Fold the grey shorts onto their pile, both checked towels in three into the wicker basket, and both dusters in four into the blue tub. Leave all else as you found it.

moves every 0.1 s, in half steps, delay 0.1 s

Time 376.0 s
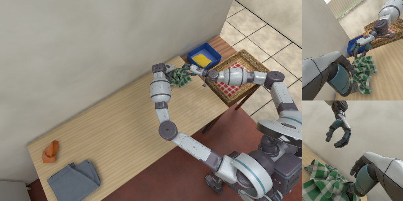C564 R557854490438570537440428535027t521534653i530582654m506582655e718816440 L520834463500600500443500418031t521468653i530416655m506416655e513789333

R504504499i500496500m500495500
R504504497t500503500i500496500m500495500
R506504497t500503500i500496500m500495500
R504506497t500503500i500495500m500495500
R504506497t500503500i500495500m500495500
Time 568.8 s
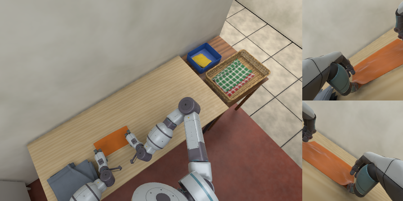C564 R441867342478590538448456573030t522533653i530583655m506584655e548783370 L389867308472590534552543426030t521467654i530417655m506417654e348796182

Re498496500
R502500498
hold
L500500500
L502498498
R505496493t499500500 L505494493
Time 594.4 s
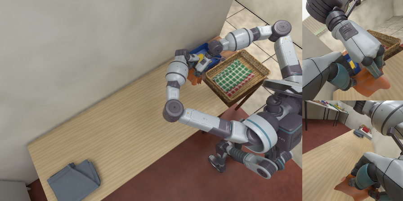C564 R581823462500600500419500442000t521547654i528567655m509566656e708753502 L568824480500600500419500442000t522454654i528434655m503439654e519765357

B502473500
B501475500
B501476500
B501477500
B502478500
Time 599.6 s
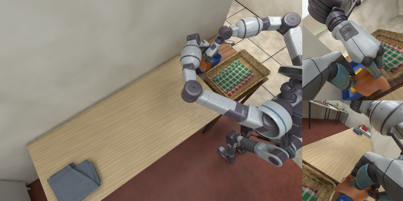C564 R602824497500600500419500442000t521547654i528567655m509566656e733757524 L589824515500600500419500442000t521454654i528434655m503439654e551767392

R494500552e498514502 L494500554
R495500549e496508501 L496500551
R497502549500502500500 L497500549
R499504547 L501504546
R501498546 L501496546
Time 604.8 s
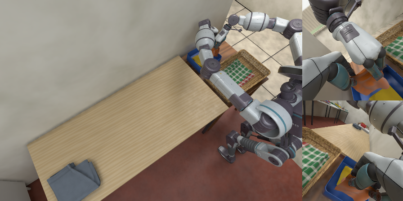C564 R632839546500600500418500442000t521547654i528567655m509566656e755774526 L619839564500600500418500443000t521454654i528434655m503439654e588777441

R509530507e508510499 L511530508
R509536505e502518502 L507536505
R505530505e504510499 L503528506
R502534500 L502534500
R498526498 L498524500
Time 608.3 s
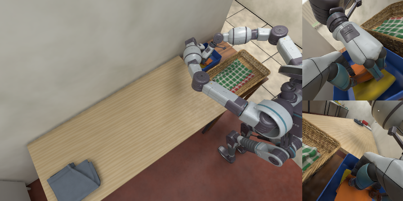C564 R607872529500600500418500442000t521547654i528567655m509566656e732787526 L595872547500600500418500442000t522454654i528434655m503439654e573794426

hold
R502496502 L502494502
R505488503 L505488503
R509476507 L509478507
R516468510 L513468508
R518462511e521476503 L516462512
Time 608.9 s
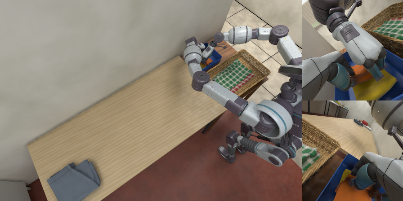C564 R608869529500600500418500442000t521547654i528567655m509566656e733786526 L596869547500600500418500442000t522454654i528434655m503439654e573793427

R518460513e521474503 L520460513
R521460515e523478503 L522460515
R523460517e525482502 L523458517
R523460517e524480500 L523460519
R523462517e524480500 L525460516
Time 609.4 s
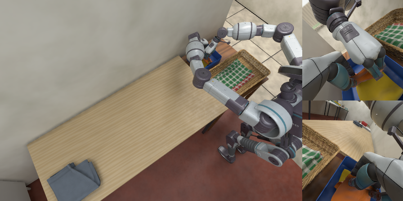C564 R613859533500600500418500442000t521547654i528567655m509566656e739781527 L601859551500600500418500442000t522454654i528434655m503439654e575787429

R525460518 L523460517
R525464516 L525464516
R523460519 L525460518e517472520
R525462518 L525460518
R527460518 L525460518
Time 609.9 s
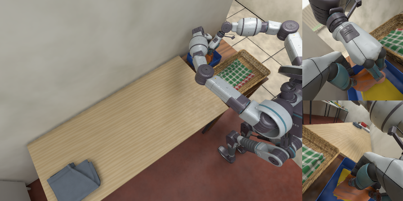C564 R620848538500600500418500442000t521547654i528567655m509566656e745776527 L607848556500600500418500442000t522454654i528434655m503439654e579781433

R527462516 L527462518
R525464520e522482499 L525462518
R527466520e518482499 L527466520
R529470520e522488499 L530472522
R532474521e524490498 L532474523
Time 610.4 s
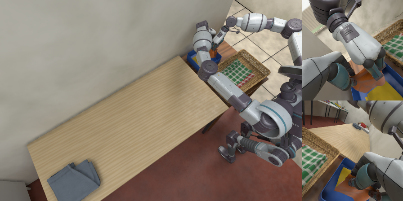C564 R627838543500600500418500442000t521547654i528567655m509566656e752772526 L614839561500600500418500442000t522454654i528434655m503439654e584777438

R534480525e522494499 L534480523
R534482527e522494499 L534480525
R534484525e522496499 L534482527
R534488523e526496496 L534488525e536494523
R530486522e520494497 L530488522e534486521
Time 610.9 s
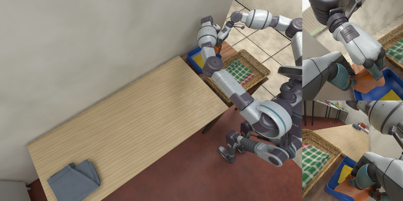C564 R636833549500600500418500442000t521547654i528567655m509566656e758771526 L623833567500600500418500442000t522454654i528434655m503439654e592775444

R525492518 L523492517
R515502508 L516500510
R505500503
hold
hold
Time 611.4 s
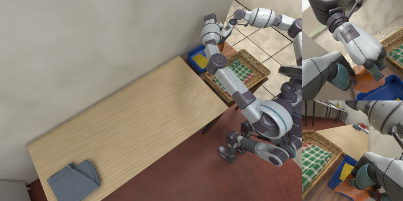C564 R641831553500600500418500442000t521547654i528567655m509566656e762770525 L629831571500600500418500442000t522454654i528434655m503439654e599773448

hold
hold
hold
hold
hold
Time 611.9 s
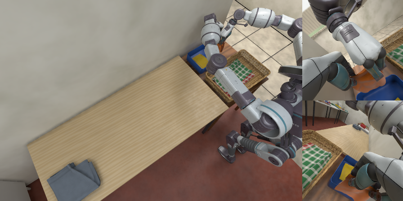C564 R641831553500600500418500442000t521547654i528567655m509566656e762770525 L629831571500600500418500442000t522454654i528434655m503439654e598773448

hold
hold
hold
hold
hold
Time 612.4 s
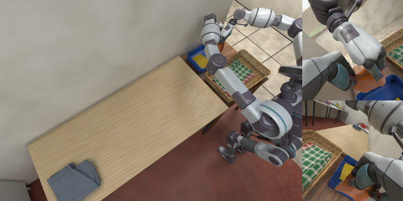C564 R641831552500600500418500442000t521547654i528567655m509566656e762770525 L629831571500600500418500442000t522454654i528434655m503439654e598773448

hold
hold
hold
R505502503 L505500503
R507502507 L507500507
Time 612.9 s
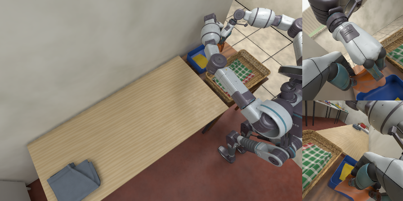C564 R641831552500600500418500442000t521547654i528567655m509566656e762770525 L629831571500600500418500442000t522454654i528434655m503439654e598773448

R512502510 L512500510
R516500512 L514502512
R518502513 L516502514
R518502513 L518502513
R521504515 L521504515
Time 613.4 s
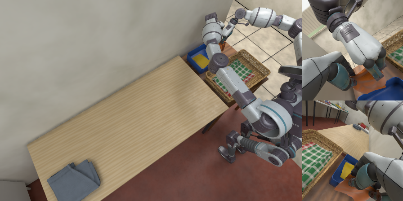C564 R644831555500600500418500442000t521547654i528567655m509566656e764771525 L632832573500600500418500443000t522454654i528434655m503439654e603774450

R523506517e512496498 L523506517
R523508517 L521506519
R523508517 L521508517
R522514515 L523512517
R522520515 L523518517
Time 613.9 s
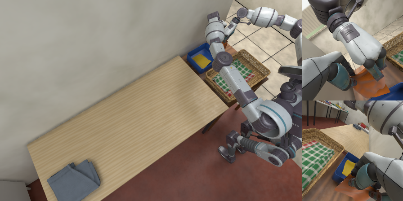C564 R650833559500600500418500442000t521547654i528567655m509566656e767771525 L637833577500600500418500442000t522454654i528434655m503439654e611776455

R521526515 L521524517
R518528513 L518530513
R511530508 L509530509
R505530503 L503528504
R496532499e496508501 L496530499
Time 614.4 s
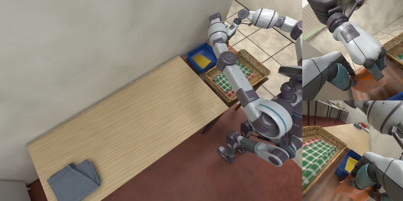C564 R655840563500600500418500442000t521547654i528567655m509566656e769775525 L643840581500600500418500443000t522454654i528434655m503439654e620780458

R491532493e494506501 L491534495
R489532492e492506501 L489532494
R488530490 L487530492
R486524488 L486524490e476504487
R484520486 L484520486
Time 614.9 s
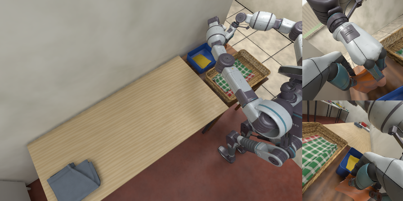C564 R653848561500600500418500442000t521547654i528567655m509566656e767777525 L640848580500600500418500442000t522454654i528434655m503439654e617784457

R479514485 L478514485
R477514483 L475514482
R475514480 L473514482
R473514480 L471512480
R473512480 L471510480
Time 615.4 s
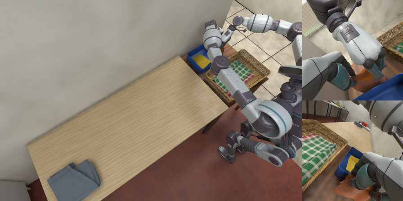C564 R647852557500600500418500442000t521547654i528567655m509566656e764780526 L635852576500600500418500442000t522454654i528434655m503439654e608786453

R473510480e482500503 L473508480
R475508480e484496502 L473508482e471498482
R475506480e482500503 L473508482
R475506482e486500500 L473504482
R475510480e486502500 L475508480
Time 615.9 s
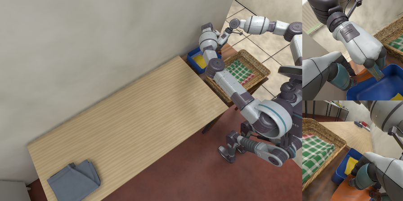C564 R640855552500600500418500442000t521547654i528567655m509566656e759780526 L628855571500600500418500442000t522454654i528434655m503439654e599786448

R473506482e484500500 L473504482
R475508480e484502500 L473508482
R475506482 L473506482
R475508480 L473508482
R475508480 L473508480
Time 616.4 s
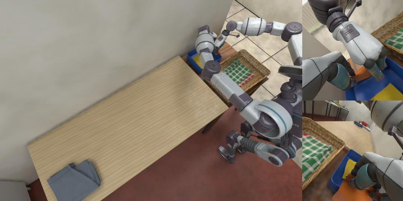C564 R633857547500600500418500442000t521547654i528567655m509566656e754780527 L621857566500600500418500442000t522454654i528434655m503439654e592786443

R473508480 L473508482
R473508480 L471506482
R475510482e478500501 L475508482
R477510481e482498501 L475508482e479500485
R475510480e482500501 L475510482e481500483
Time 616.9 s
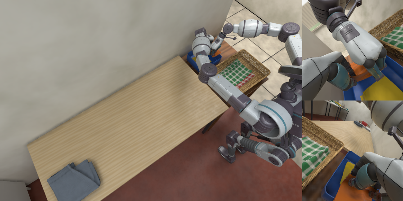C564 R626859542500600500418500442000t521547654i528567655m509566656e749782527 L614859561500600500418500442000t522454654i528434655m503439654e585788439

R475508482e482502499 L473508482e481500483
R477512481e484506498 L473512482
R475514482e482506499 L475512484
R475516482e480506499 L477516483
R477516483e482508499 L475518484
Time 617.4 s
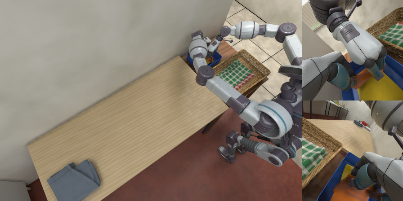C564 R619862538500600500418500442000t521547654i528567655m509566656e743782527 L607862556500600500418500442000t522454654i528434655m503439654e580788434

R477516483e482508499 L478516485
R477518483e480508499 L478516485
R479518483e482508499 L477518483
R479516485e481506497 L478516485
R479516485e481506497 L480514487
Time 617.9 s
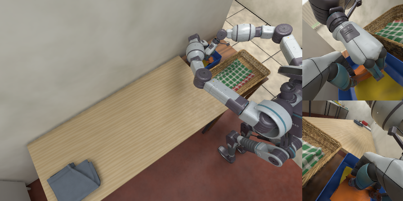C564 R613866533500600500418500442000t521547654i528567655m509566656e738784527 L601866551500600500418500442000t522454654i528434655m503439654e576791430

R482516487e484508498 L480514489
R488520488e488510498 L484518486
R488514490e490506498 L486512490
R489508492e490504498 L489508494
R493512491e492506499 L491510493
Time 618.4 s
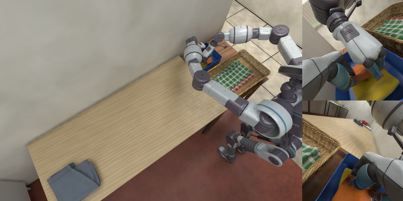C564 R608870530500600500418500442000t521547654i528567655m509566656e733786526 L596870548500600500418500442000t522454654i528434655m503439654e574793427

R493506495 L491504497
L496502499
hold
hold
hold
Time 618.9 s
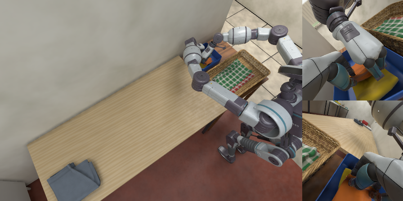C564 R607871529500600500418500442000t521547654i528567655m509566656e732787526 L595872547500600500418500442000t522454654i528434655m503439654e573794426

R498504498 L496502499
R495508497 L493506497
R493508495 L491506495
R493506495 L493506497
L496502499
R500502498
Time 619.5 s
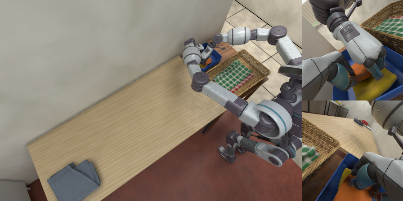C564 R606873528500600500418500442000t521547654i528567655m509566656e731788526 L593873546500600500418500442000t522454654i528434655m503439654e573795426

hold
L500500500
Rt505540482 Lt504463483m504512494
R500500498t503528488i501484493m498491494 Lt503474489i501515493m503505496
R498498498t501505496i502502498m498505498 L498498500t501495496i501497498m501490499
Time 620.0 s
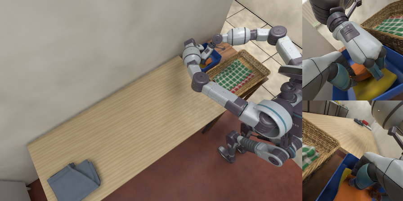C564 R606873528500600500418500442000t521547654i528567655m509566656e730788525 L593873546500600500418500442000t522454654i529434655m506438655e572795426

R498498498t500489499i501513500m498513499 L498496498t499510499i500486499m499482500
R498498498t500485500i500515500m498515500 L498498498t498514500i499485500m500482500
R498498498t500485500i500513500m499512500 L498498498t499515502i500487501m500487500
R496498499t500494500i500504500m499505500 L498498498t500506501i500496501m500496500
R496498499t500499500m500501500 L498498498
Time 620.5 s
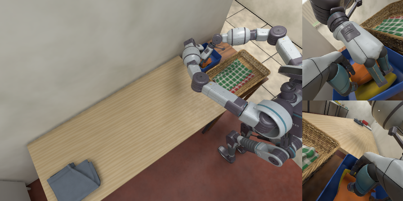C564 R605873527500600500418500442029t521534653i530583654m506582654e730788525 L592873546500600500418500442029t521466653i530417654m505417654e572795425

R498498498m500499500 L498498498
R498498498 L498498498
R498498498 L498498498
R498498498 L498500498
R498498498 L498500498
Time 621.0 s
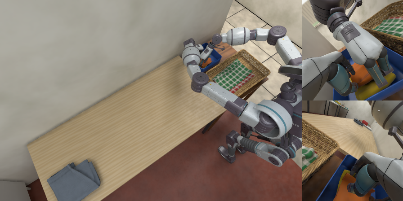C564 R604872527500600500418500442028t521534653i530582655m506582654e729788525 L592872545500600500418500442029t522466653i530418655m505418655e572795425

hold
hold
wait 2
R498492498 L495492497
R493484495 L493482495
R493472495e496480501 L493472495
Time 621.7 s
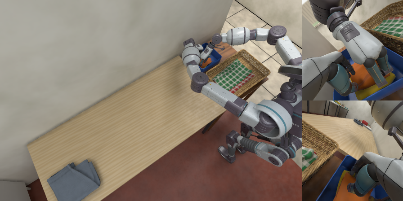C564 R604871527500600500418500442028t521534653i530582655m506582654e729787525 L591871545500600500418500442029t522466653i530418655m505418655e571794424

R495464495e498476500 L495466495
R498458498e502476502 L497462496
R500458500e504478499 L500460500e493474497
R502462502e507480503 L504464501e498476500
R503458504e508478501 L505456505e498474500
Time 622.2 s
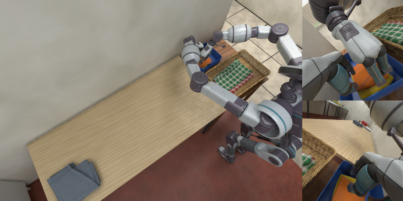C564 R603861526500600500418500442028t521534653i530582655m506582654e729782526 L590862544500600500418500442029t522466653i530418655m505418655e569790423

R507460503e508480501 L507464503e500482502
R507460505e510480500 L505460503e500480502
R507460503e510480502 L502462502e500480500
R510462502e513482504 L500464498e498480498
R514462502e516482502 L495464497e495480495
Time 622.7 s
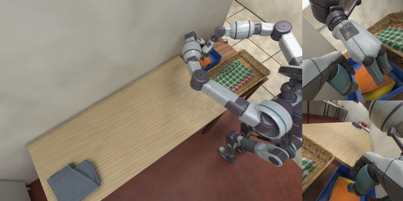C564 R604850527500600500418500442028t521534653i530582655m506582654e732776526 L591852545500600500418500442029t522466653i530418655m505418655e569783423

R517464504e520480501 L491460495e495478493
R519464503e522480501 L487464494
R520466501e522480501 L485466492
R520474499 L487472492
R514478502 L489476494
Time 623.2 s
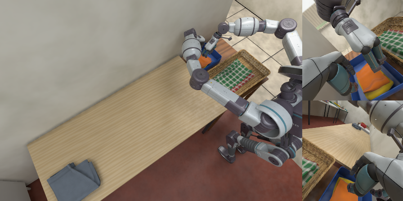C564 R609841527500600500418500442028t521534653i530582655m506582654e737771526 L588842543500600500418500442029t522466653i530418655m505418655e567778421

L495490497
R502498500
hold
R500500500
L500500500
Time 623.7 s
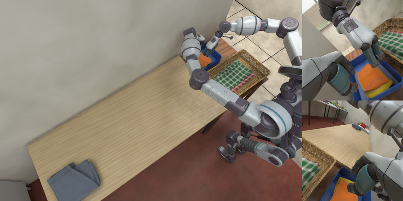C564 R611839527500600500418500442028t521534653i530582655m506582654e739770526 L587840543500600500418500442029t522466653i530418655m505418655e566777420

hold
hold
R498500500
hold
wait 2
R510492500500502500500t500496500i500504500m500504500 L495492493500498500500t500503500i500497500m500497500
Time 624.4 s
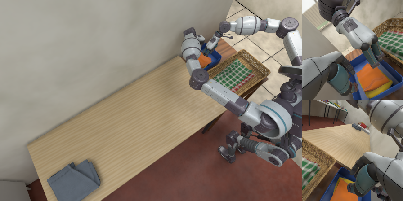C564 R610839527500600500418500442028t521534653i530582655m506582654e739770526 L587840543500600500418500442029t522466653i530418655m505418655e567777420

R518484501500504500500t500493500i500507500m500508500 L490484485500496500500t500506500i500493500m500493500
R529474502500508500500t500490500i500510500m500510500 L484474476500494500500t500509500i500490500m500491500
R536468501500508500500t500489500i500511500m500511500 L483470468500492498500t500511500i500489500m500490500
R543462502500510500500t500489500i500511500m500511500 L478462463500490498500t500511500i500490500m500489500e471472454
R547460505500512500500t500489500i500510500m500511500 L475460457500488500500t500512500i500490500m500489500
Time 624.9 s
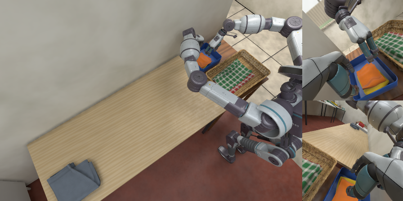C564 R617833527500600500415500447053t521522653i530595655m506595654e746767526 L584834537500600500421500438051t521477653i530406655m505406655e562775414

R551458504500512500500t500489500i500510500m500510500e558470493 L477458455500486500500t500511500i500489500m500489500
R551460504498512500500t500489500i500511500m500510500e559470491 L479462455500486498500t500511500i500489500m500489500
R547464505498514500500t500489500i500511500m500511500e555478492 L481464454500486498500t500511500i500489500m500489500e473474443
R543470506500516498500t500489500i500511500m500511500 L483468454500484500500t500511500i500490500m500489500e475468441
R542468508500520500500t500489500i500510500m500511500 L485464456500480500500t500511500i500490500m500490500e476466437
